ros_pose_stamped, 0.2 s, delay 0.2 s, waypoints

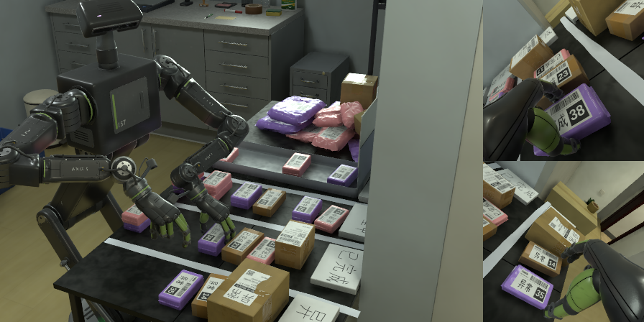R 469 -271 183, 7 2 -100, 99 14 7, 85, tips 15 -3 125, 24 97 126, 6 97 126, -10 40 66, -21 39 60. L 430 -14 26, 7 1 -100, -99 -14 -7, 63, tips 15 -6 124, 24 -83 126, 7 -83 125, -10 -43 56, -22 -42 51. Base. Camera 1378 -1248 1073, -51 74 -45, 83 56 -2
right_pose: {position: {x: 0.4694, y: -0.2710, z: 0.1834}, orientation: {x: 0.654, y: 0.755, z: 0.030, w: 0.021}}
right_gripper: {position: 0.0848}
right_thumb: {thumb_x: 0.0150, thumb_y: -0.0033, thumb_z: 0.1248}
right_index: {index_x: 0.0241, index_y: 0.0966, index_z: 0.1256}
right_middle: {middle_x: 0.0064, middle_y: 0.0965, middle_z: 0.1257}
right_ring: {ring_x: -0.0097, ring_y: 0.0404, ring_z: 0.0658}
right_little: {little_x: -0.0210, little_y: 0.0394, little_z: 0.0596}
left_pose: {position: {x: 0.4303, y: -0.0145, z: 0.0259}, orientation: {x: -0.755, y: 0.654, z: -0.022, w: 0.026}}
left_gripper: {position: 0.0625}
left_thumb: {thumb_x: 0.0147, thumb_y: -0.0055, thumb_z: 0.1244}
left_index: {index_x: 0.0237, index_y: -0.0830, index_z: 0.1256}
left_middle: {middle_x: 0.0067, middle_y: -0.0831, middle_z: 0.1254}
left_ring: {ring_x: -0.0105, ring_y: -0.0433, ring_z: 0.0557}
left_little: {little_x: -0.0219, little_y: -0.0418, little_z: 0.0508}
base: {forward: 0.0000, left: 0.0000, turn_left: 0.000}

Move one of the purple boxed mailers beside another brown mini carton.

right_pose: {position: {x: 0.4683, y: -0.2709, z: 0.1842}, orientation: {x: 0.657, y: 0.753, z: 0.030, w: 0.021}}
right_thumb: {thumb_x: 0.0151, thumb_y: -0.0036, thumb_z: 0.1248}
right_index: {index_x: 0.0241, index_y: 0.0974, index_z: 0.1256}
right_middle: {middle_x: 0.0064, middle_y: 0.0975, middle_z: 0.1257}
right_ring: {ring_x: -0.0098, ring_y: 0.0404, ring_z: 0.0654}
right_little: {little_x: -0.0212, little_y: 0.0394, little_z: 0.0594}
left_pose: {position: {x: 0.4303, y: -0.0145, z: 0.0559}, orientation: {x: -0.753, y: 0.657, z: -0.021, w: 0.031}}
left_gripper: {position: 0.0868}
left_thumb: {thumb_x: 0.0146, thumb_y: 0.0053, thumb_z: 0.1243}
left_index: {index_x: 0.0237, index_y: -0.0968, index_z: 0.1256}
left_middle: {middle_x: 0.0067, middle_y: -0.0974, middle_z: 0.1253}
left_ring: {ring_x: -0.0105, ring_y: -0.0418, ring_z: 0.0592}
left_little: {little_x: -0.0219, little_y: -0.0403, little_z: 0.0543}
